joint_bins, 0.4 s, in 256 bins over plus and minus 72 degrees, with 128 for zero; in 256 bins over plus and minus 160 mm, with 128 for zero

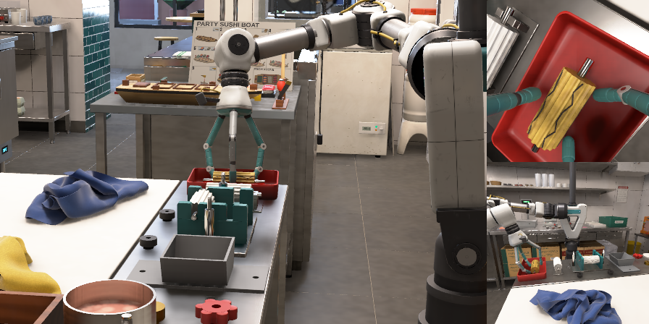R joints 119 68 -122 103 -64 73 -75, 477 -249 875, -9 33 -94, 17 -92 -34, 68, tips 0 -42 200, 34 20 199, -34 20 199. Torso joints 266. Base. Camera 83 1391 1309, 22 -95 -23, -97 -23 2

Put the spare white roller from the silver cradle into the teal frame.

130 128 130 128 129 132 128 100 128 128 128 128 128 128 128 128 128 128 128 128 128
